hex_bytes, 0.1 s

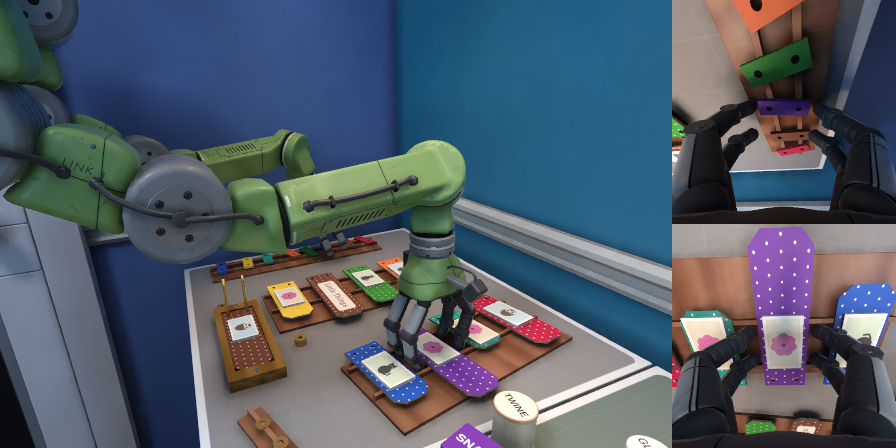R 119 365 516, 0 100 0, -86 0 -51, 61, tips 18 -38 147, 18 38 147, -18 38 147, -18 -38 147. L -27 358 946, 33 94 8, -22 -1 97, 63, tips 18 40 147, 18 -39 147, -18 -39 147, -18 39 147. Base. Camera 386, -2 31 95, 100 5 0

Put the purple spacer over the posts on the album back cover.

80080080080080080095B8007E680080080080080080080080080080080080080080080080093D800800800800800800800800800800800800800800800
